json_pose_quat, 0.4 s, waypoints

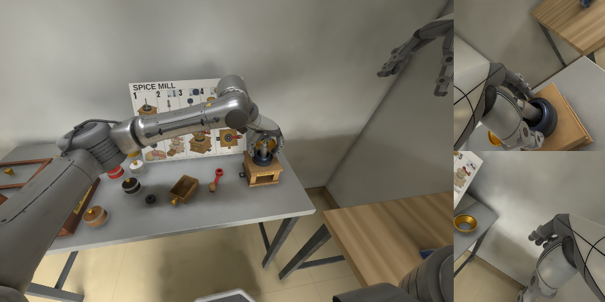R 442 -497 353, 0 0 -100, 100 0 0, 104, tips 9 -10 133, 25 112 135, 7 113 135, -11 113 131. L 513 -212 108, 1 0 -100, 0 100 0, 60, tips 12 -13 134, 25 -88 135, 7 -91 135, -11 -45 68. Base. Camera 136 -18 489, 72 -13 -68, -18 -98 0
{"right": {"position": [0.442, -0.497, 0.353], "rotation": [0.003, -0.707, -0.708, 0.000], "gripper": 0.104, "thumb": [0.009, -0.010, 0.133], "index": [0.025, 0.112, 0.135], "middle": [0.007, 0.113, 0.135], "ring": [-0.011, 0.113, 0.131]}, "left": {"position": [0.513, -0.212, 0.108], "rotation": [0.006, 0.001, 1.000, 0.000], "gripper": 0.060, "thumb": [0.012, -0.013, 0.134], "index": [0.025, -0.088, 0.135], "middle": [0.007, -0.091, 0.135], "ring": [-0.011, -0.045, 0.068]}, "base": [0.000, 0.000, 0.000]}

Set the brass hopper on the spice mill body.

{"left": {"position": [0.524, -0.217, 0.128], "rotation": [0.005, -0.016, 1.000, 0.001], "gripper": 0.084, "thumb": [0.010, 0.000, 0.134], "index": [0.025, -0.102, 0.135], "middle": [0.007, -0.102, 0.135], "ring": [-0.011, -0.043, 0.071]}}
